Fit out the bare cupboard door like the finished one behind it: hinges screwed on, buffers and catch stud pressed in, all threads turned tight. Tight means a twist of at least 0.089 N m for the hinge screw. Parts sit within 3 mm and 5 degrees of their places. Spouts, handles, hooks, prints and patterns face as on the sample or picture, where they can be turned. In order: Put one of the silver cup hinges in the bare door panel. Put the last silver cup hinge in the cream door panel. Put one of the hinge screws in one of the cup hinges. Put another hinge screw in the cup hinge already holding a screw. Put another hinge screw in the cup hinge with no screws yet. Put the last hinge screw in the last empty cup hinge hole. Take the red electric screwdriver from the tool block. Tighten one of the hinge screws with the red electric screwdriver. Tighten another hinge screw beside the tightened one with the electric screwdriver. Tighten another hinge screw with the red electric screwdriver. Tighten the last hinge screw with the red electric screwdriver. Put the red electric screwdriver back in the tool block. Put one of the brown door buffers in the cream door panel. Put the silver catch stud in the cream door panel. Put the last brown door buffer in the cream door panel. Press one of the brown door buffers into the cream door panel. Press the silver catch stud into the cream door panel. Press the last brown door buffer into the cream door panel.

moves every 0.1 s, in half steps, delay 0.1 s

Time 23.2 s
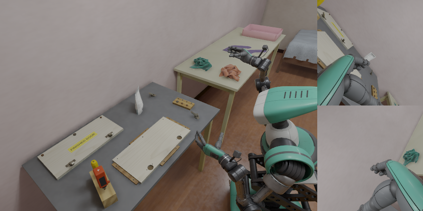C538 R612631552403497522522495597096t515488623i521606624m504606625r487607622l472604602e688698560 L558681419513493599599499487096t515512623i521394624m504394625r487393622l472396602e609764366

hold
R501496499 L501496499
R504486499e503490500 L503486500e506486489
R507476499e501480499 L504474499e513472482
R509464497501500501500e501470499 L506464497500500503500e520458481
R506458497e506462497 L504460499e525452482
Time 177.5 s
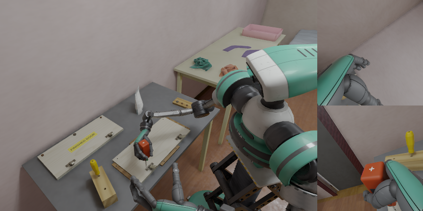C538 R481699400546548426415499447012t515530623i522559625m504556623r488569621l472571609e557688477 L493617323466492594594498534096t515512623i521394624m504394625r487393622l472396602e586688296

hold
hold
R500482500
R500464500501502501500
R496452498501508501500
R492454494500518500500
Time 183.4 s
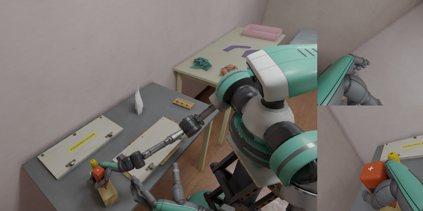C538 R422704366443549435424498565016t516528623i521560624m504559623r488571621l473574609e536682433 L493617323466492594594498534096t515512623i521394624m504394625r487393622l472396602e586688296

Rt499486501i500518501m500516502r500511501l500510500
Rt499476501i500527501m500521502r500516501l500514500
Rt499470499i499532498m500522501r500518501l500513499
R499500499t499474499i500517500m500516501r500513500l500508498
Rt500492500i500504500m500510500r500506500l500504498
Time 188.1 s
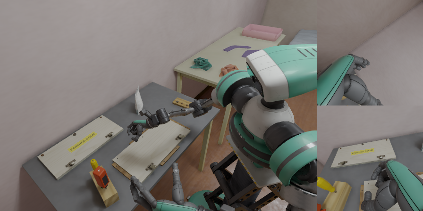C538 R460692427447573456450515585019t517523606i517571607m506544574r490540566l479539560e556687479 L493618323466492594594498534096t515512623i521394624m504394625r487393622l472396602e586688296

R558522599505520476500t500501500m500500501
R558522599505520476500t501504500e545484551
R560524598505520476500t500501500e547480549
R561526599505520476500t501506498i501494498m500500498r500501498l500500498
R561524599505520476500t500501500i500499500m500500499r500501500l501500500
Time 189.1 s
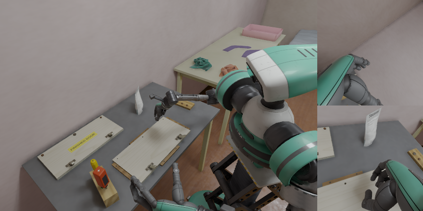C538 R492704478470592476489521597013t517527606i517567607m506543574r490540566l478539559e584680497 L493618323466492594594498534096t515512623i521394624m504394625r487393622l472396602e586688296

R567528594506522475500e551490510
R567528594505520476500e547490505
R567530594505520476500e545490504
R568530592505520476500e541490502
R570530591505520476500e538488502
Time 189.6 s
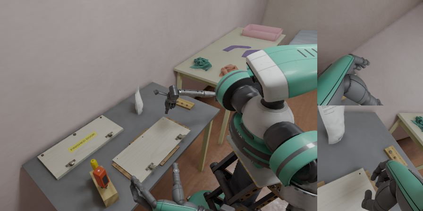C538 R510712502487598484511518598013t517527607i517567608m506543574r490540566l478539559e597678499 L493617323466492594594498534096t515512623i521394624m504394625r487393622l472396602e586688296

R568530590505520476500
R570528588505520476500
R571530587505520476500
R571530587506520478500e522484506
R571530587506520478500e517480509
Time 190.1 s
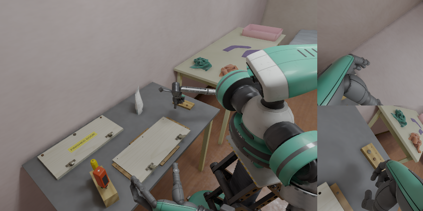C538 R529720525505599488531510595013t517527607i517567608m506543574r490540566l478539559e604675499 L493618323466492594594498534096t515512623i521394624m504394625r487393622l472396602e586688296

R571530587505520476500e511482509
R570532585505520476500e504486510
R567538582505518476500e497488511
R562540574506518478500e490492510
R544538552506514483500e484496507
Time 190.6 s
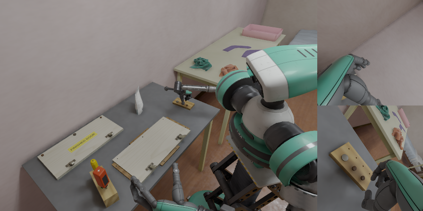C538 R548729547523597489548498588013t517527607i517567608m506543574r490540566l478539559e605671502 L493617323466492594594498534096t515512623i521394624m504394625r487393622l472396602e586688296

R523536527505510487500e482500504
R508522512
hold
R500500500
hold
R501502499
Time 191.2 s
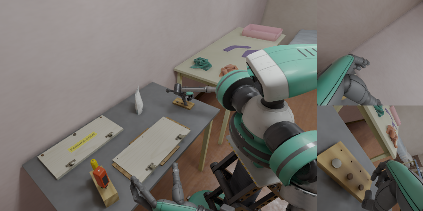C538 R551734551528595490551494585013t517527607i517567608m506543574r490540566l478539559e602671502 L493618323466492594594498534096t515512623i521394624m504394625r487393622l472396602e586688296

R499512499
R499522499
R499524499
R499520499
R500518500
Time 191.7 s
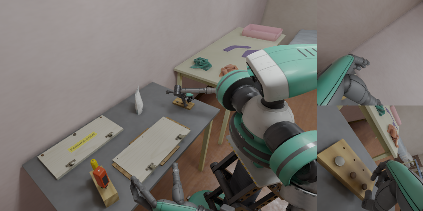C538 R551738551528595490551494586013t517527607i517567608m506543574r490540566l478539559e601672501 L493617323466492594594498534096t515512623i521394624m504394625r487393622l472396602e586688296

R500516500
R500510500
hold
hold
R500500500t500503500i500497500
Rt500505500i500495500
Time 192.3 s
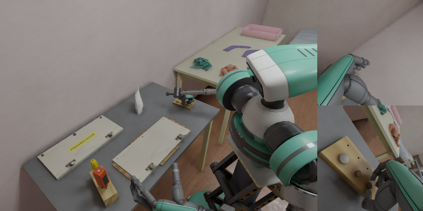C538 R551741551528595490551494586012t517528607i517567608m506543574r490540566l478539559e601673501 L493617323466492594594498534096t515512623i521394624m504394625r487393622l472396602e586688296

R500502500i501495500
R500504500i500495500
Ri500495500
Ri501495500
Rt501502500i501495500
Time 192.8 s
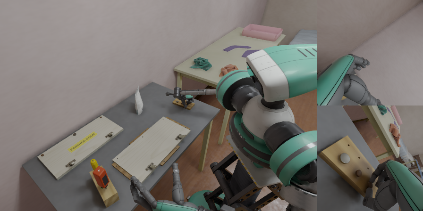C538 R551741550528595490551494586004t517532606i518560608m506543574r490540566l478539559e600673501 L493618323466492594594498534096t515512623i521394624m504394625r487393622l472396602e586688296

Rt500499499i500499499
R500500500t501501499i500499499m500500498r500500498l501500498
R501492499t500502499i500498499m500500497r500500497
R501480499m500500497l501500497
R499472496500496500500t500502500m500500497r500500497
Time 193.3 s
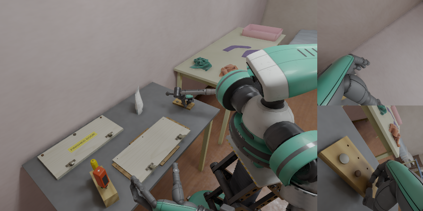C538 R551739550528595490552494585003t517533606i518559608m506543571r490540564l479539557e601673501 L493618323466492594594498534096t515512623i521394624m504394625r487393622l472396602e586688296

R492472491500490500500m500500497l500501498
R478474477500482500500r500501498
R463478461500472500500r500501498e507488507
R449482446500464500500e501488510
R441486438500462500500e493490510
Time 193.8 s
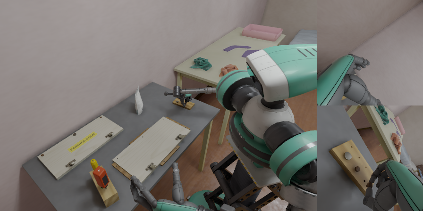C538 R544733543529596496534493594003t517533606i518559608m506543569r490541561l479540555e603670503 L493617323466492594594498534096t515512623i521394624m504394625r487393622l472396602e586688296

R438490432500462500500
R435492432500460500500
R434494430500460500500
R434494430499462499500
R435494429497462500500e464490512
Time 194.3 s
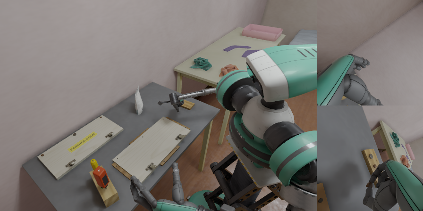C538 R527731526530595507499493600003t517533606i518559608m506543569r490541561l479540555e597669505 L493617323466492594594498534096t515512623i521394624m504394625r487393622l472396602e586688296

R437494430499460501500
R437494430499460501500
R435494432500462500500
R435494432500462500500
R435494432499460501500
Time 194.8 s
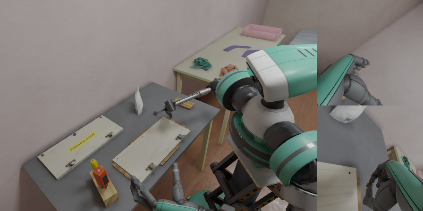C538 R511730508526595517464493593003t517533606i518559608m506543569r490541561l479540555e585668506 L493617323466492594594498534096t515512623i521394624m504394625r487393622l472396602e586688296

R437496430497460500500
R437496430497462500500
R435496432499462501500
R437498430499460501500
R437498430499460501500
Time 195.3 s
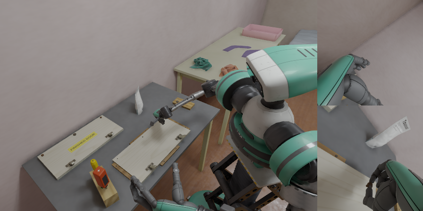C538 R494729490519595524434494575003t517533606i518559608m506543569r490541561l479540555e574671503 L493617323466492594594498534096t515512623i521394624m504394625r487393622l472396602e586688296

R437498430499460501500
R437500433500460500500
R437500433500462500500
R437500430499462501500
R437500430497460500500e461512474
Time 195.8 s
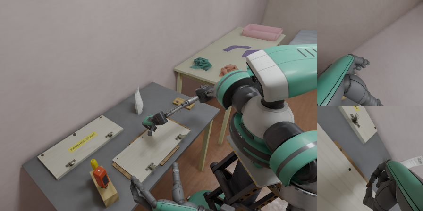C538 R476729472510595529412494547003t517533606i518559608m506543569r490541561l479540555e564676496 L493617323466492594594498534096t515512623i521394624m504394625r487393622l472396602e586688296

R437500433499460501500
R437500433499460501500
R438502432499460501500
R438502432497460500500
R438502432497460500500
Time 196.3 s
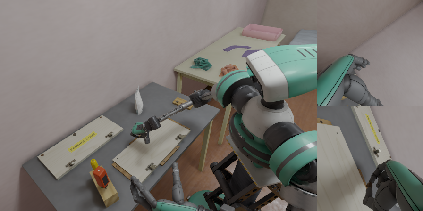C538 R460729455499595530401495513003t517533606i518559608m506543569r490541561l479540555e553679488 L493617323466492594594498534096t515512623i521394624m504394625r487393622l472396602e586688296

R435502432499460501500
R437504433499462501500
R437504433500462500500
R438506435500460500500
R444510438497460500500
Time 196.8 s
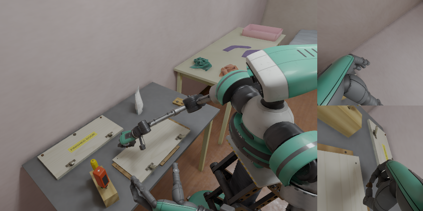C538 R443730437489595529403496478003t517533606i518559608m506543569r490541561l479540555e542679476 L493617323466492594594498534096t515512623i521394624m504394625r487393622l472396602e586688296

R451518445497462500500
R460526455499466501500
R475530471499474501500
R489530486497482500500
R496520496
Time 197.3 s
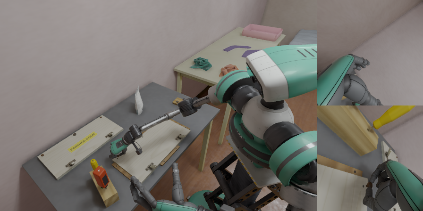C538 R433736427482595524412495453003t517533606i518559608m506543569r490541561l479540555e536677468 L493618323466492594594498534096t515512623i521394624m504394625r487393622l472396602e586688296

hold
hold
hold
R497506506
R491510508
R490512510
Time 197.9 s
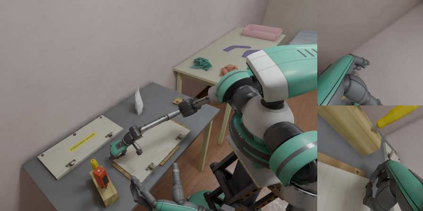C538 R433738427482596523412495452003t517533606i518559608m506543569r490541561l479540555e535678467 L493617323466492594594498534096t515512623i521394624m504394625r487393622l472396602e586688296

R491512508
R494510506
R499506501
R500504500
R500504500
